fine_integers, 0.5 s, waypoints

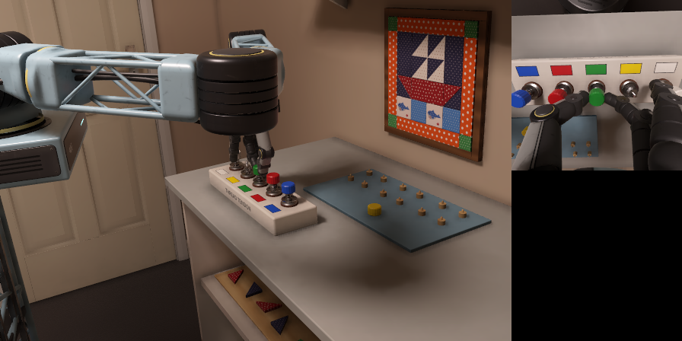R 562 156 99, 0 0 -100, -18 98 0, 23, tips 0 -24 176, 30 98 175, 0 22 178, -30 98 176. Base. Camera 351 -1066 541, 15 93 -35, 98 -19 -8
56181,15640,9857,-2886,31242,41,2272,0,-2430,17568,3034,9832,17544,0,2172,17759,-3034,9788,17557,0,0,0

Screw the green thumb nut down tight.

56099,15689,9958,9682,29817,36,771,0,-534,16862,3034,9929,17446,0,-572,16616,-3034,9461,17617,-9,-2,0
